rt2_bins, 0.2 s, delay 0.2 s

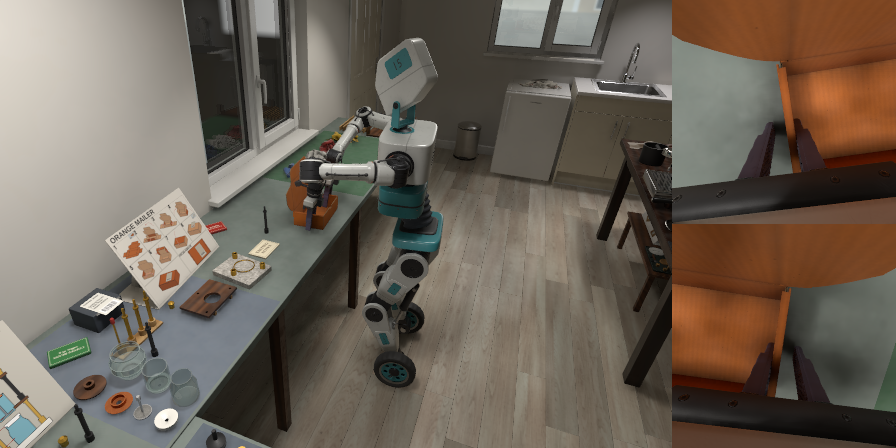R 437 -149 16, 15 1 -99, -3 -100 -1, 29. L 444 86 16, 14 -1 -99, -4 -100 1, 30. Base. Camera -144 1741 1064, 23 -83 -51, -96 -27 1

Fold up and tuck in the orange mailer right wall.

0 128 131 131 128 128 128 200 128 126 128 128 128 128 199 128 128 128
